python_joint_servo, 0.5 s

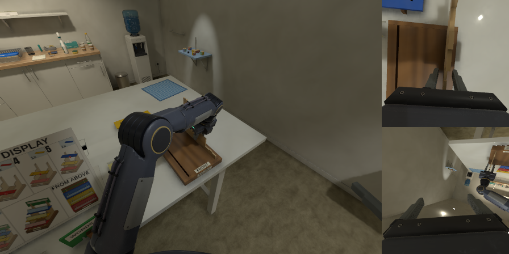R joints 51 -43 -20 125 63 73 59, 254 -371 333, 98 13 -16, -17 92 -34, 110. L joints -32 55 -9 59 -28 71 76, 609 20 82, 22 19 -96, 66 -75 0, 34. Torso joints 592. Base. Head 5 41. Camera 56 7 614, 75 7 -65, 10 -100 0
right.servo_j([0.891, -0.748, -0.351, 2.182, 1.098, 1.273, 1.036])
right.gripper.move(0.110)
left.servo_j([-0.554, 0.965, -0.154, 1.022, -0.483, 1.231, 1.322])
left.gripper.move(0.034)
torso.move(0.592)
base.move(0.000, 0.000, 0.000)
head.move(0.095, 0.710)

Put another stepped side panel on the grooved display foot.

right.servo_j([0.891, -0.749, -0.353, 2.182, 1.097, 1.274, 1.036])
left.servo_j([-0.571, 0.945, -0.153, 1.008, -0.478, 1.270, 1.318])
